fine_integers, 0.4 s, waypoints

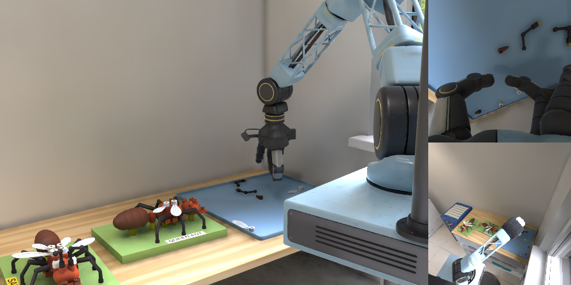R 674 -376 859, 5 -7 -100, 75 -66 8, 20, tips 0 -23 158, 30 125 157, 0 21 160, -30 119 162. Camera -353 921 1361, 69 -69 -23, -71 -70 -2
67404,-37575,85928,27892,12572,317,1997,0,-2250,15781,3034,12468,15693,0,2077,16043,-3034,11915,16185

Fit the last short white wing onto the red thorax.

66540,-50989,82448,27675,13428,477,1990,0,-2213,15840,3034,12397,15743,0,2089,16035,-3034,12166,15926
